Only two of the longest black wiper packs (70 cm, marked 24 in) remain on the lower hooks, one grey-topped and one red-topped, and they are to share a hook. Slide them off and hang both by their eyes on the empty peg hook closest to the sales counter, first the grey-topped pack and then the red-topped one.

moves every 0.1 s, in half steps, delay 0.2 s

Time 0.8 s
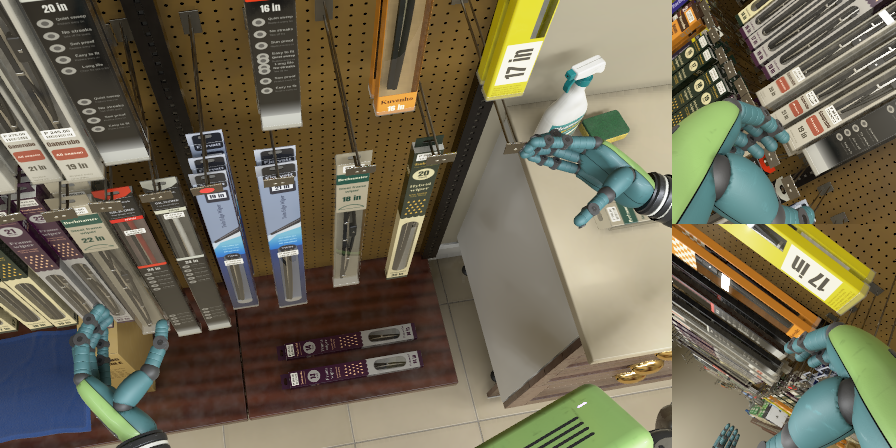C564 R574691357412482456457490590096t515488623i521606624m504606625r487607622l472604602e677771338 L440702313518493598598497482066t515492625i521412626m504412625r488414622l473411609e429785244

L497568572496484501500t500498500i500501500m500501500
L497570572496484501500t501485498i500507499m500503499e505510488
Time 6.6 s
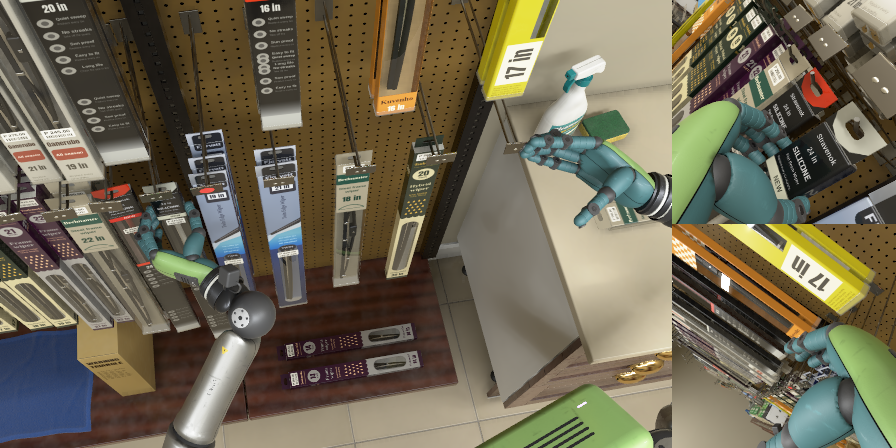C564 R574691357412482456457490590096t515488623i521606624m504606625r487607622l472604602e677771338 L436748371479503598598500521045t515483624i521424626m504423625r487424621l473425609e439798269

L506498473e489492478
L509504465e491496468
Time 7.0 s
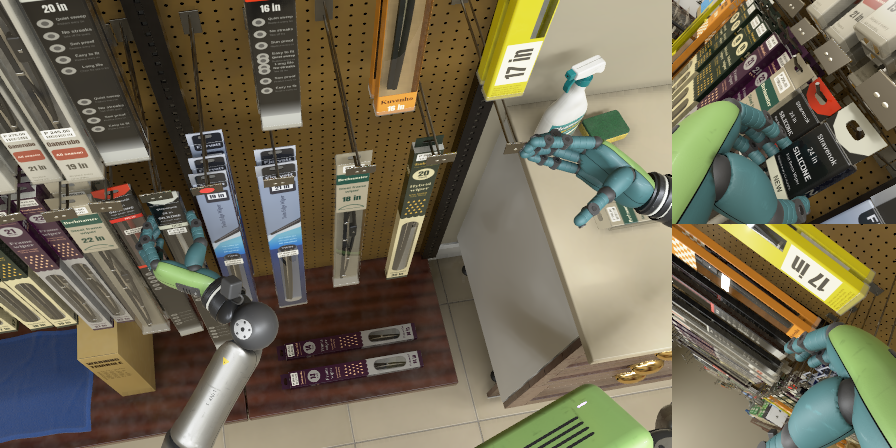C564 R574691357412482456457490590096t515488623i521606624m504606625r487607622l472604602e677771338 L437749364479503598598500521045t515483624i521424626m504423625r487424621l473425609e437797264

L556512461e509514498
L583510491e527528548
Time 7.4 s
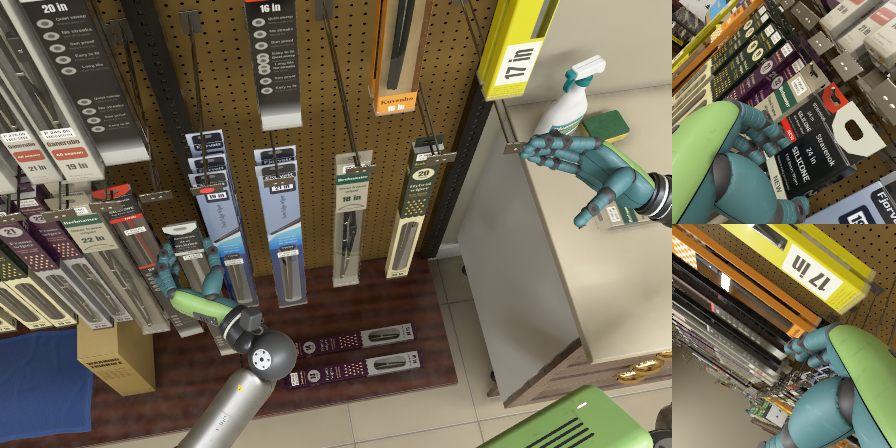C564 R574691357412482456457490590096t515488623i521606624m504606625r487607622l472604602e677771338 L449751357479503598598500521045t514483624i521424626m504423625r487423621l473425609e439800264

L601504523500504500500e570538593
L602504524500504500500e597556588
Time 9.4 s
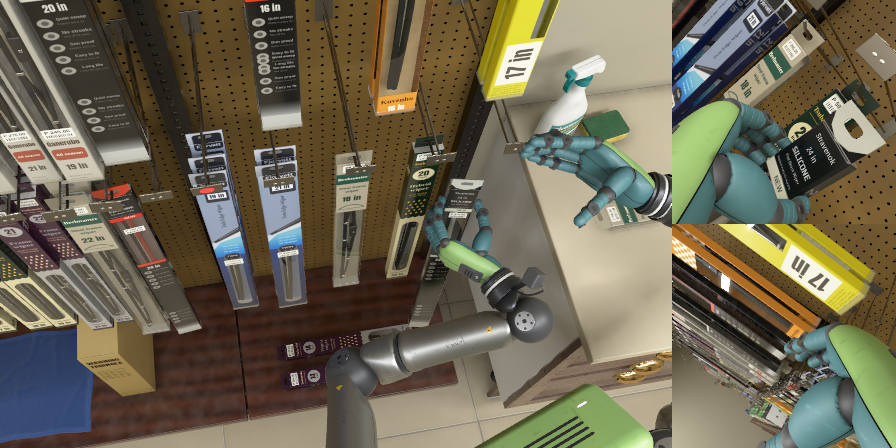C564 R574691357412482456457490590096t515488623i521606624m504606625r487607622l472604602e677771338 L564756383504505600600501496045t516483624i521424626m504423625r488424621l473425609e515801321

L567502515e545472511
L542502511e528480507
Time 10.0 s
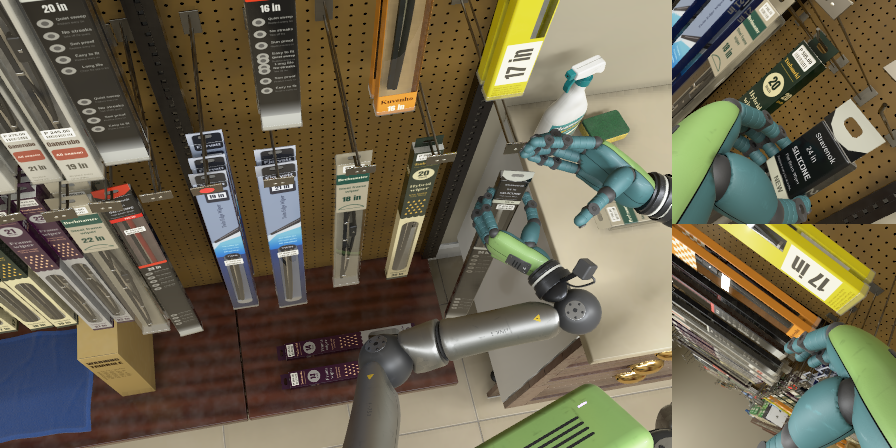C564 R574691357412482456457490590096t515488623i521606624m504606625r487607622l472604602e677771338 L577757386506505600600501494045t516483624i521424626m504423625r488424621l473425609e526794324

hold
hold
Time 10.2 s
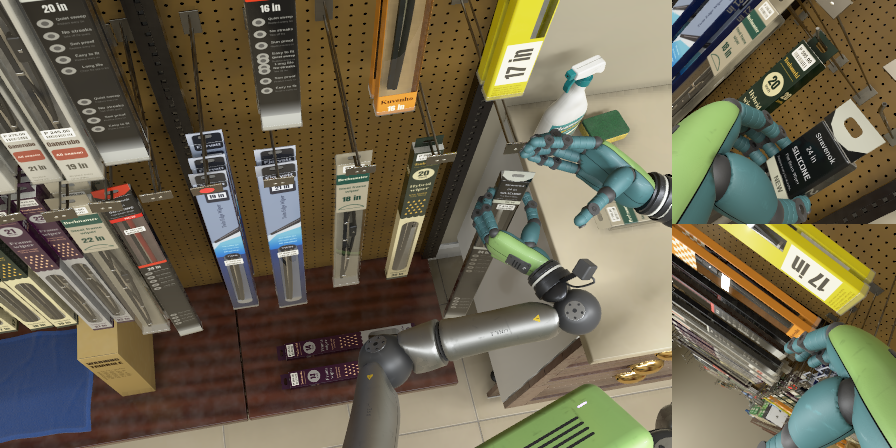C564 R574691357412482456457490590096t515488623i521606624m504606625r487607622l472604602e677771338 L577757386507505600600501493045t516483624i521424626m504423625r488424621l473425609e525795324

hold
hold
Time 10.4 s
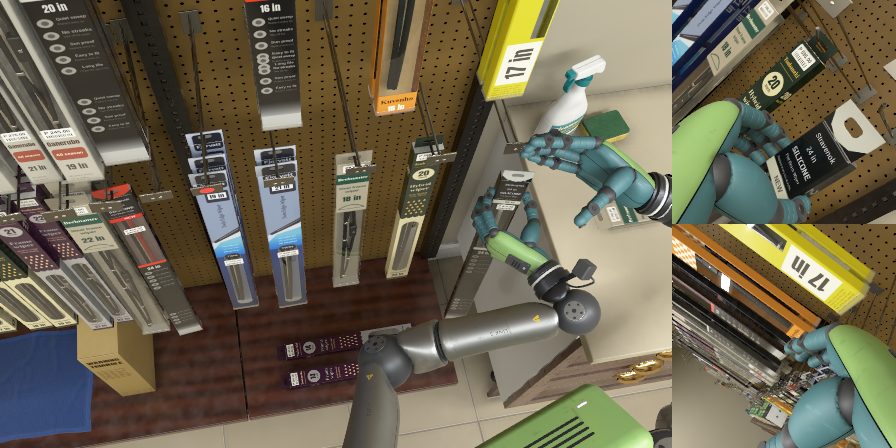C564 R574691357412482456457490590096t515488623i521606624m504606625r487607622l472604602e677771338 L577757386507505600600501493045t516483624i521424626m504423625r488424621l473425609e525795324

L494486505e494488508
L489474512e489476515
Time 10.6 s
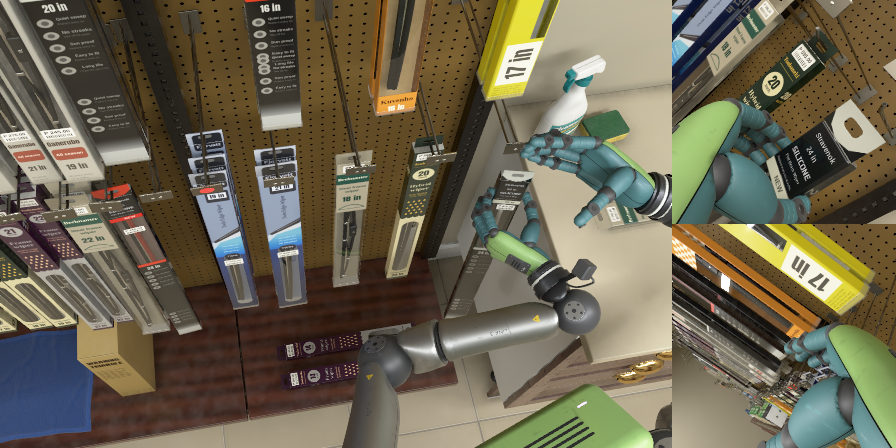C564 R574691357412482456457490590096t515488623i521606624m504606625r487607622l472604602e677771338 L577757386507505600600501493045t516483624i521424626m504423625r488424621l473425609e525795324

L486466515500502500500e486470518
L486466518e482466519
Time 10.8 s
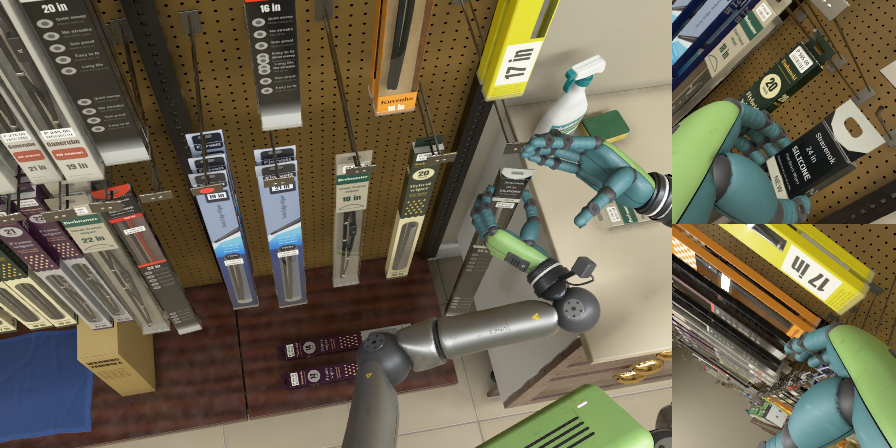C564 R574691357412482456457490590096t515488623i521606624m504606625r487607622l472604602e677771338 L575754388507505600600501493045t516483624i521424626m504423625r488424621l473425609e524792325

L489474521i500506499r499501500e485470516
L492484524e489476512
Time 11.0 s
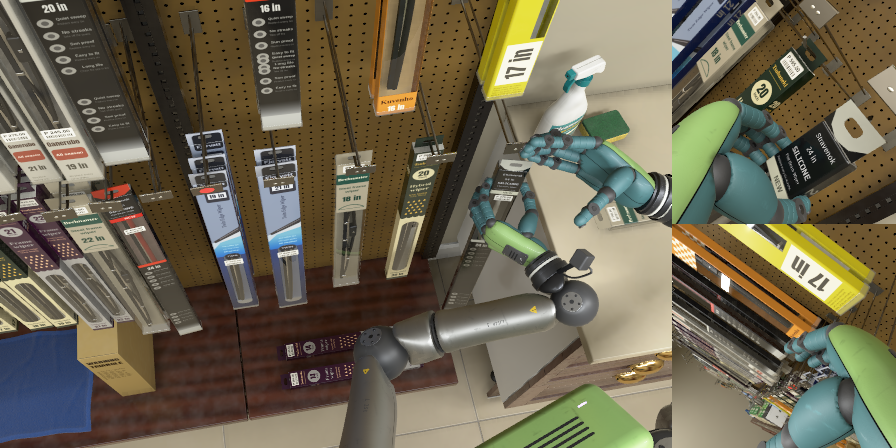C564 R574691357412482456457490590096t515488623i521606624m504606625r487607622l472604602e677771338 L574750390508505600600501492045t516483624i521424626m504423625r488424621l473425609e522788327

L495492521e490480509
L496498520e491484508
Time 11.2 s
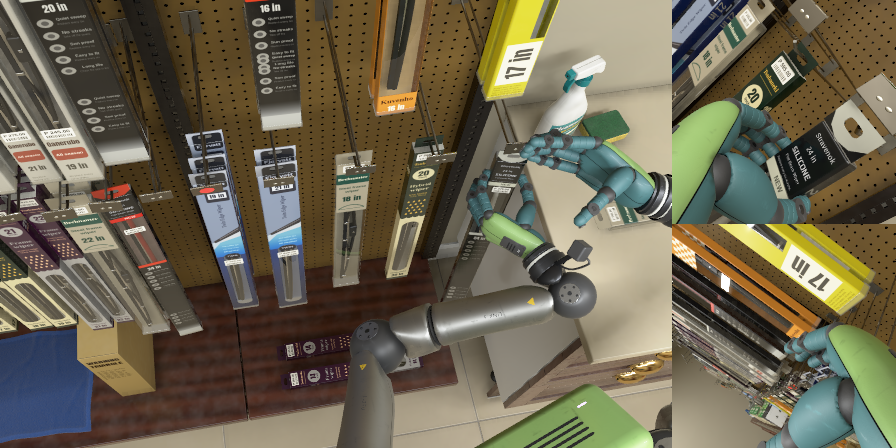C564 R574691357412482456457490590096t515488623i521606624m504606625r487607622l472604602e677771338 L573749392508505600600501492045t515483624i521424625m504423625r487424621l473425609e521786329

L496502520e491486505
L497506518e491486505
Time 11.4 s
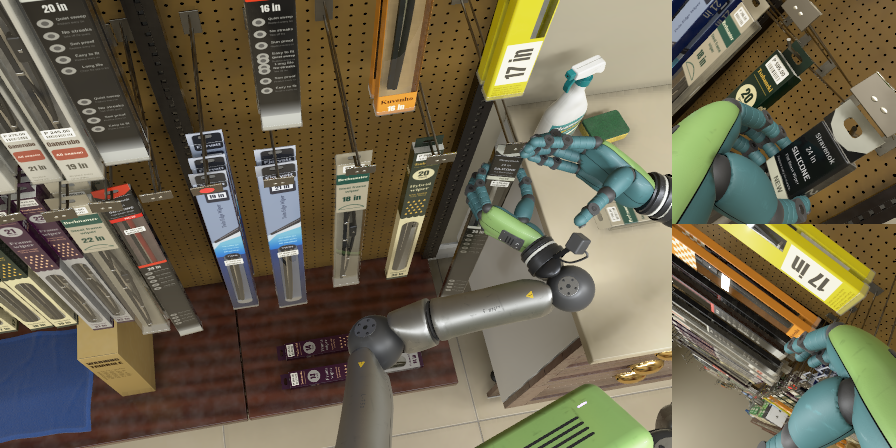C564 R574691357412482456457490590096t515488623i521606624m504606625r487607622l472604602e677771338 L573749394508505600600501492045t515483624i521424625m504423625r487424622l473425609e520784329

L497506521499496501500e494478508
L497504527499492501500e501468510
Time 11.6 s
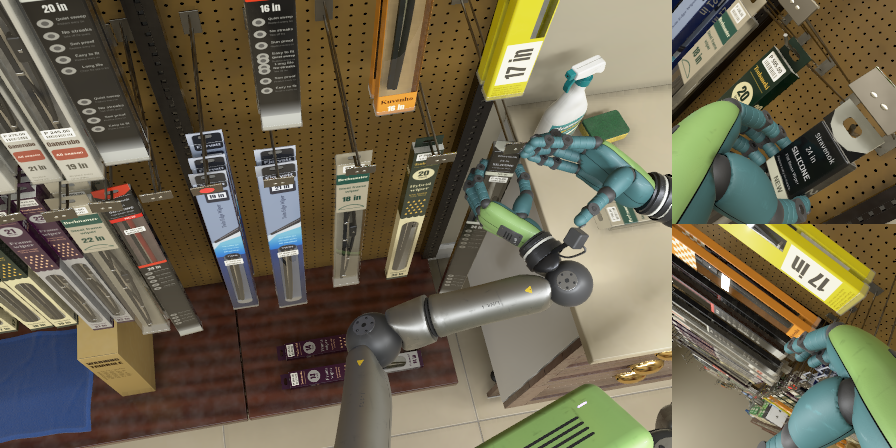C564 R574691357412482456457490590096t515488623i521606624m504606625r487607622l472604602e677771338 L573749396508505600600501492045t515483624i521424625m504423625r487424622l473425609e519782330

L496502538500486500500e512462511
L494500548500482500500e525456510
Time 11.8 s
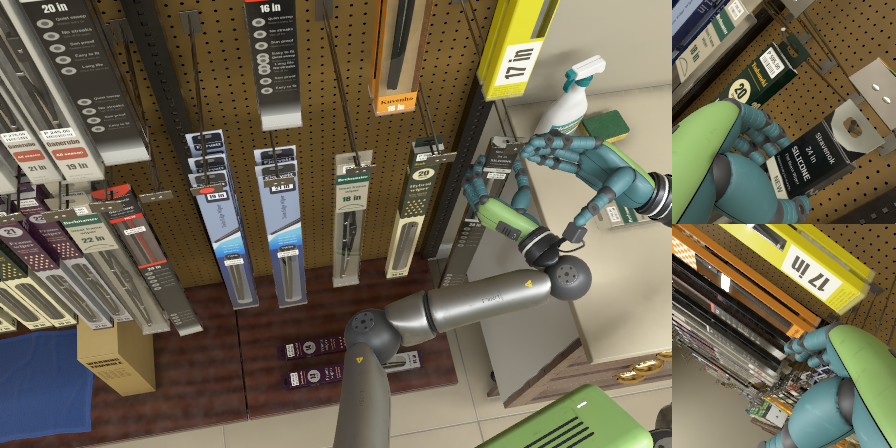C564 R574691357412482456457490590096t515488623i521606624m504606625r487607622l472604602e677771338 L572750399505505600600502495045t515483624i521424625m504423625r487424622l473425609e519779331

L494500551500480500500e531454507
L494498548500480500500e535456504
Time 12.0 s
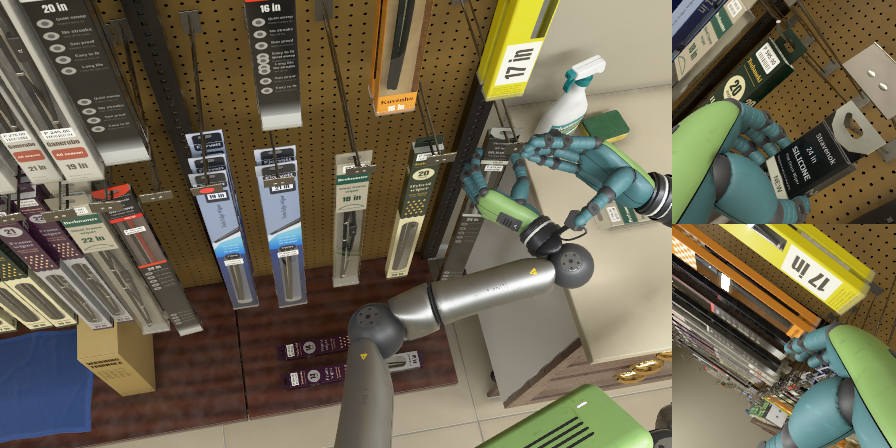C564 R574691357412482456457490590096t515488623i521606624m504606625r487607622l472604602e677771338 L571750404498505600600502502045t515483624i521424625m504423625r487424622l473425609e522774332

L495500534500488500500e525468502
L496502522500494500500e511480501
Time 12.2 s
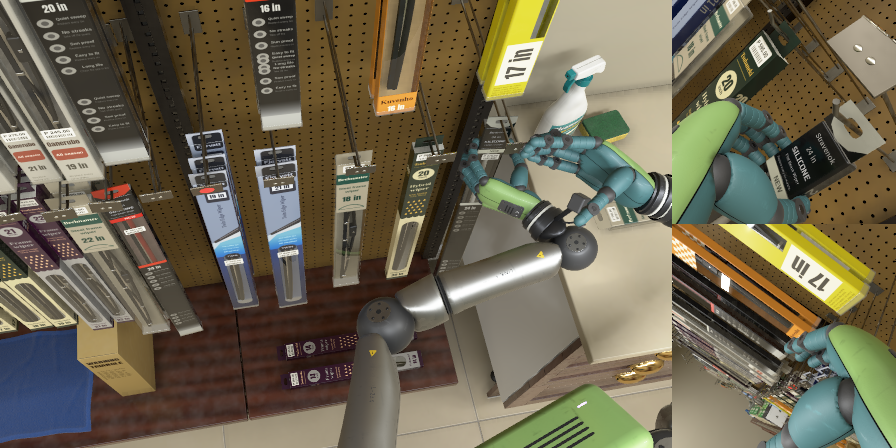C564 R574691357412482456457490590096t515488623i521606624m504606625r487607622l472604602e677771338 L570750410490505599599502510045t515483624i521424625m504423625r487424622l473425609e526769333

L497502511
hold
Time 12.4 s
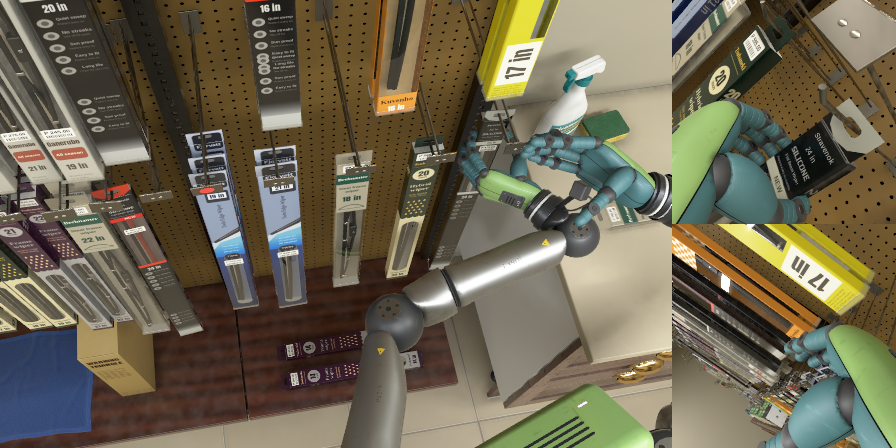C564 R574691357412482456457490590096t515488623i521606624m504606625r487607622l472604602e677771338 L570750413487505599599502513045t515483624i521424625m504423625r487424622l473425609e527767333

hold
hold
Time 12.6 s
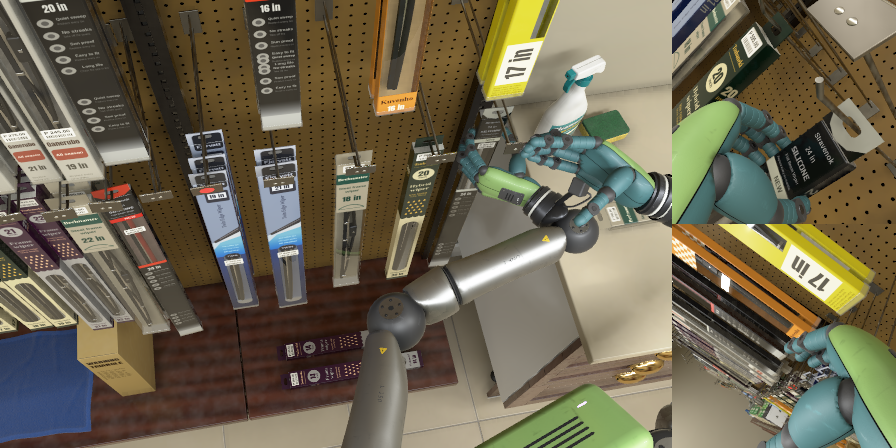C564 R574691357412482456457490590096t515488623i521606624m504606625r487607622l472604602e677771338 L570750413487505599599502513045t515483624i521424625m504423625r487424622l473425609e528767333

Lt501492499i500504499
L500500500t500497500i500501500m500501500r500501500
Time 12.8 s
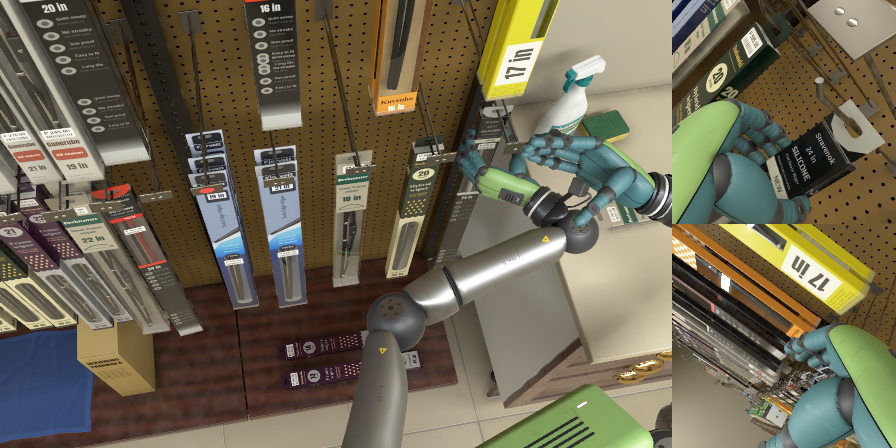C564 R574691357412482456457490590096t515488623i521606624m504606625r487607622l472604602e677771338 L570750413487505599599502513045t515483624i521424625m504423625r487424622l473425609e528767333

Lt500501500i500499500m500499500r500499500l500499500
Lt500501500i500499500m500498500r500498500l500498500
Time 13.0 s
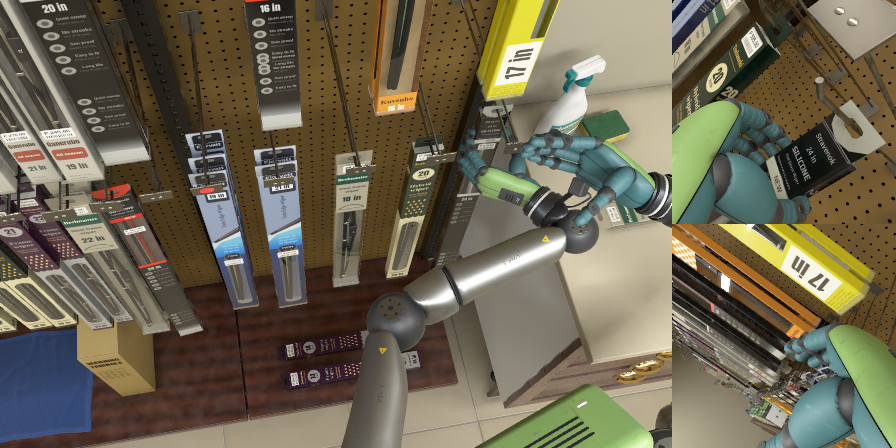C564 R574691357412482456457490590096t515488623i521606624m504606625r487607622l472604602e677771338 L570751413487505599599502513046t515484625i521423625m504423625r487424622l473425609e528767333

Lt500502500i500498500m500498500r500497500l500497500
Lt500502500i500498500m500497500r500497500l500497500
